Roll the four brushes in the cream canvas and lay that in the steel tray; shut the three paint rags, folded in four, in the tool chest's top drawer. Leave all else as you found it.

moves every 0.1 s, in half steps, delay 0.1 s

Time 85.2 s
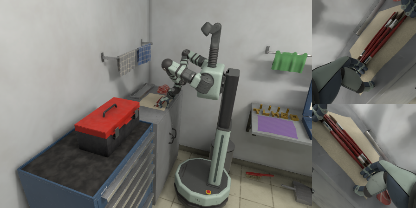C526 R538704706499600500408499538031t512518604i517561605m503561605r490561602e572609741 L520705659500600501594501465031t512483605i518439605m503439605r490439602e522602623

Rt500504500i500495500m500496500r500495500 Lt500495500i500503500m500505500r500505500
Ri500495500m500496500r500495500 Lt500494499i500503500m500505500r500505500
Rt500503500i500495500m500496500r500495500 Lt500494499i500504500m500505500r500505500
Rt500503500i500495500m500496500r500495500 Lt500494499m500505500r500505500
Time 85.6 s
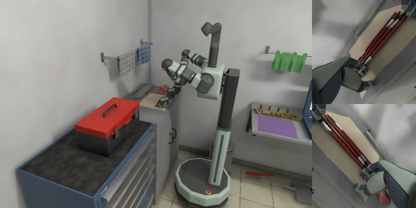C526 R538704706499600500408499538022t512522604i517556605m503556605r490555602e572609741 L520705659500600500594500465023t512480604i518444605m503446605r490445602e522602623

Rt500504500i500495500m500496500r500495500 Lt500496500i500503500m500504500r500505500
Ri500495500m500495500r500494500 Lt500497500i500503500m500504500r500505500
Rt500504500i500495500m500495500r500494500 Lt500497500i500503500m500504500r500505500
Rt500504500i500495500m500495500r500494500 Lt500496500i500503500m500504500r500505500
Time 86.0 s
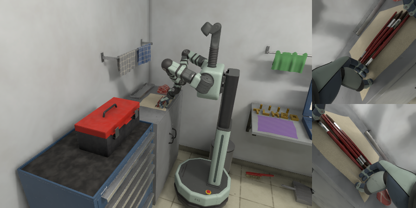C526 R538704706499600500408499538012t513526604i517550605m503550605r490547603e572609741 L520705659500600501594500465013t512476604i518448605m503451605r490452602e522602623

Rt500504500i500495500m500495500r500494500 Lt500496500i500503500m500504500r500505500
Rt500504500i500495500m500495500r500494500 Lt500495500i500503500m500504500r500506500
Rt500504500i500495500m500495500r500495499 Lt500494500i500503500m500505500r500506500
Rt500504500i500495499m500495500 Lt500494500i500503501m500505500r500505500
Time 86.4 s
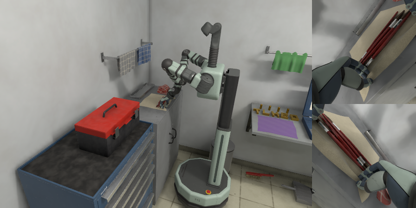C526 R538704705499600500408499538003t513530604i517545605m503545605r489541603e572609741 L520704659500600500594500465008t512475605i518451605m503455605r489458603e522602623

Rt500504500i500495499m500495500 Lt500493499i500503500m500505500
Rt500505500i500495499m500495500r500499500 Lt500492499i500505500m500505500
Rt500502499i500497499m500499499 Lt500492500i500505500m500503500
Rt501512496i500493497m500497498 Li500505500
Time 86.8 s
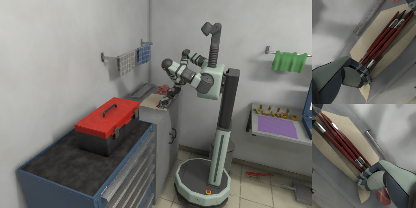C526 R538704705500600500408500538000t513531605i518543606m503540606r489538602e572609741 L520704659500600501594500465000t512470606i518456606m503461606r490462603e522602623

Rt502520492i499488495m501494497 Lt500491499i500506499
Rt502524490i498486494m501492497 Lt501490498i500502499
Lt502484495i499506498m501504498
Lt502476491i498509496m501507496
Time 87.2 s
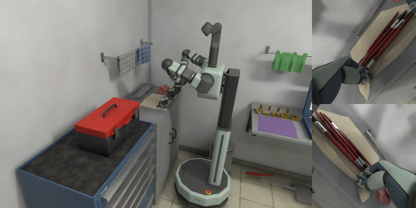C526 R538704705500600500408500538000t513532605i520540605m504540606r489538602e572609741 L520704659500600501594500465000t513467606i518461604m503460606r490462603e522602623

Rt502523490 Lt503472488i498510495m501508495
Lm501508496
Rm500493496
L500504496t503476489
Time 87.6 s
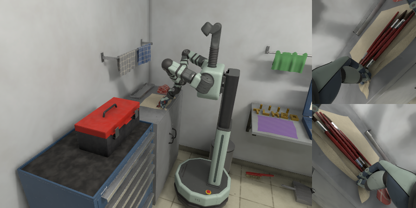C526 R538704705500600500408500538000t513533605i521540605m503540605r489538602e572609740 L520704659500600501594500465000t513463605i520461604m505461606r490462603e522602623

hold
Rt502523490m502493497 Li496510495
hold
Rt502523490
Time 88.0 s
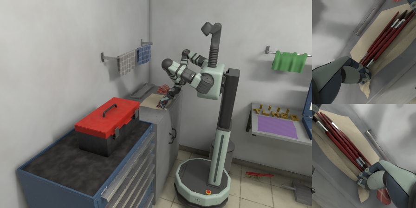C526 R538704705500600500408500538000t514533605i521541605m504540605r489538602e572609741 L520704659500600501594501465000t513463605i519460605m506461606r490462603e522602623

hold
hold
R502504499
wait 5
R501500497 L501500497
R502496499 L501496497
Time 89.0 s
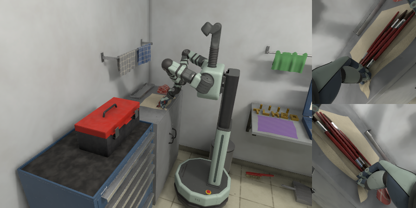C526 R538704705500600500408500538000t514534605i521541605m505540606r489538602e572609740 L520704659500600501594500465000t513463605i519460605m506461606r490462603e522602623

R502492499 L500492496
R501486497 L500486496
R501482497 L501482497
R499480498 L499482498
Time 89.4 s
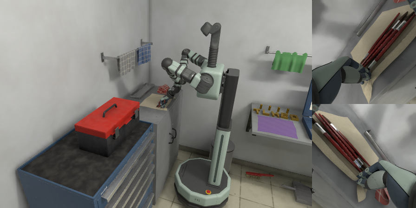C526 R538702706500600500408500538000t514534605i521541605m505540606r489538602e573606740 L520702659500600500594500465000t513463605i519460605m506462606r490462603e522600622

R497482499 L495484498
R496484500 L494484500
R492482501 L494482500
R494482502 L494482500
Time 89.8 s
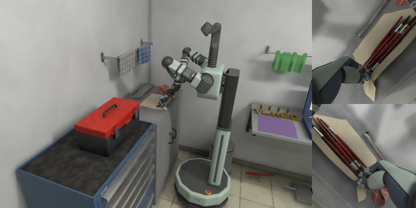C526 R537698706500600500408500538000t514534605i521541605m505540606r489538602e574603740 L518698660500600500594500465000t513463605i519460605m506462606r490462603e523597620

R496484500 L496486500
R497488499 L497490499
hold
hold
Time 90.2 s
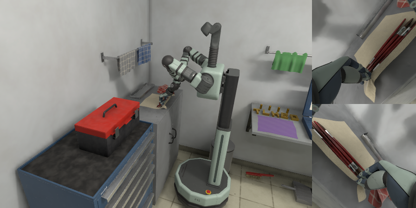C526 R536696706500600500408500538000t514534605i521541605m505540606r489538602e575602740 L517696660500600500594500465000t513463605i519460605m506462606r490462603e523595619

hold
R496498501499500496500 L496498500499500496500
R491498504497498493500 L490498502496500491500
R483496505495498487500 L484496504495500487500
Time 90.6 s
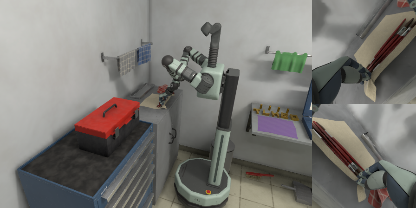C526 R535696707502600499408502538000t514534605i521541605m505540606r489538602e576602741 L517696660502600500594498465000t513463605i519460605m506462606r490462603e522595618

R478494504493498483500 L481496505493500483500
R475494508493498481500 L477494507493500481500
R477496507493498481500 L476496505493500481500e482510470
R477498507493498481500 L479498506493500481500
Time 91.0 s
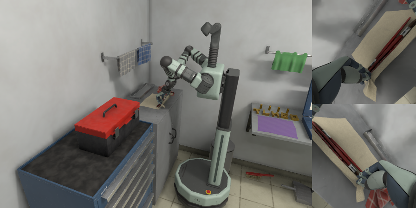C526 R530695708515599494408516537000t514534605i521541605m505540606r489538602e578601742 L512695662515599495593484466000t513463605i519460605m506462606r490462603e520595612

R477500507493498481500 L479502506493500481500
R477502507493498481500e488512496 L479504506493500481500
R477504507493498481500 L479504506493500481500
R478506509493498481500i495487494 L479506506493500481500
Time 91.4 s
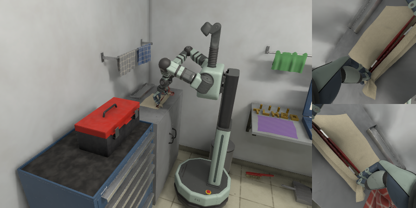C526 R525696710531595489412533534000t514534605i521541605m505541606r489538602e575602741 L507696664530595488589467467000t513463605i519460605m506462606r490462603e517598609

R479506508493500483500 L479506506493500481500
R479506506493500483500 L481506505493500481500
R479508506493498481500 L481508505493500481500
R481510507493498481500 L481510505493500481500
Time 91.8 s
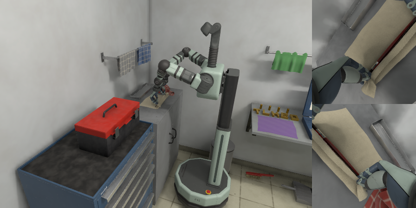C526 R520697712543589484417546531000t514534605i519542606m505541606r489538602e570604737 L503697665544588484583453469000t513463605i519460605m505462606r490462603e516602611

R483510507493500483500 L483512505493500483500
R487508505494500485500 L486508503495500487500
R491504504496500489500 L490506502496500491500
R496502501 L495502498498500494500
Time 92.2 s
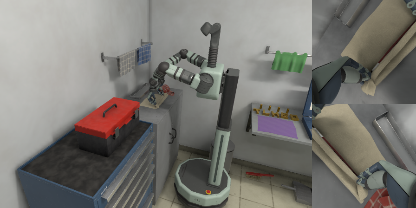C526 R517699713553582480423557528000t514534605i519542606m505541606r489538602e565607733 L500699667553582480577443471000t513463605i519460605m505462606r490462603e517606616

hold
hold
hold
hold
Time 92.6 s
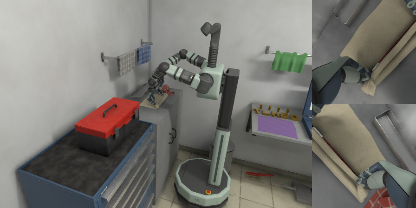C526 R517699713554582480423557528000t514534605i519542606m505541606r489538602e564607732 L500699666554582480577442471000t513463605i519460605m505462606r490462603e517607616

Rt501521491i497487494r500501500 L499500498t502479490i497511495m499506496r500499500
R499500498t500510496i498496498m498500498r499507501 Lt501491495i498503498m498498498r499493500
Rt499495499i498508500m499511499r499517502 L499500498t500508499i499491500m498488500r499487501
R499500498t498487500i497515500m498516499r500517500 Lt499517500i499485501m498483500r499483500
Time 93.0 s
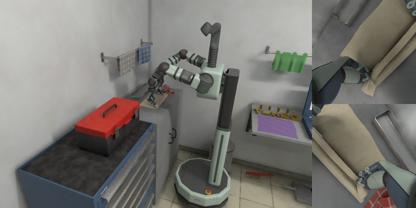C526 R517699713554582480423557528000t513535604i519545606m504544606r489545603e564607732 L499700667554582480577442471000t512463604i519457605m504459604r489455603e517607616

Rt499484500i499517500m499516499r501510499 L500500500t500516501m500487501r500487500
R499498498t500489501i499510500m500509500r501506499 L500500500i499490500m499490500r501492499
R497498499t500496500i499503500m500503500 L499500498t500504500
R498500501 L499500498
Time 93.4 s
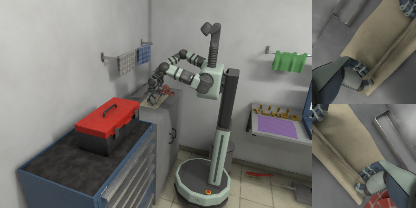C526 R516699714554582480423557528026t513520605i518559606m503558605r490557602e564607732 L499700667554582480577442471022t512478605i518443605m503443605r489442602e517607617

Rm500499500 L499500498m500499500
R501500497 L500498500
hold
L501498497
